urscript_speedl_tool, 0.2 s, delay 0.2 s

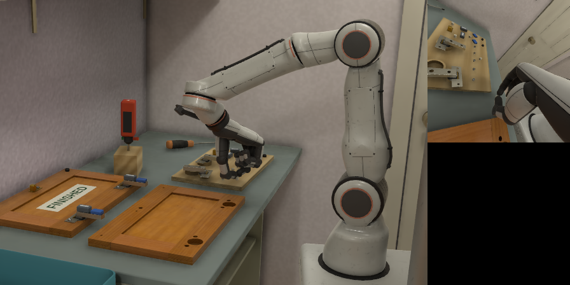R 82 542 1608, 7 100 1, 77 -6 64, 0, tips 24 54 154, 26 79 156, 9 62 98, -14 58 87, -30 56 79. Camera 1391, 1 26 96, 100 -3 0

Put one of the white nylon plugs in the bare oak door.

speedl(in_tool([-0.121, -0.120, -0.005, -0.17, 0.04, 0.37]), a=5)
rq_move(255)
set_thumb([0.000, 0.000, 0.000])
set_index([0.000, 0.000, 0.000])
set_middle([0.000, 0.000, 0.000])
set_ring([0.000, 0.000, 0.000])
set_little([0.000, 0.000, 0.000])
